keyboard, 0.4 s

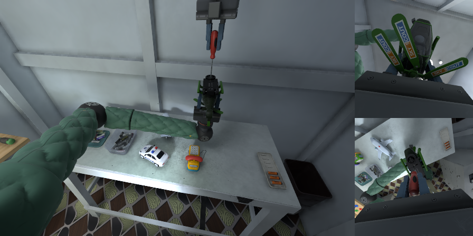R 119 117 513, 6 100 -2, 92 -6 -39, 22. L 124 287 488, -1 -100 0, -99 1 15, 57. Base. Head 9 39. Camera 684, 0 64 77, 100 0 0

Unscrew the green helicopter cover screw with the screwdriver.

R> d1 s2 i2 e50 l1 x21 L> s1 x10
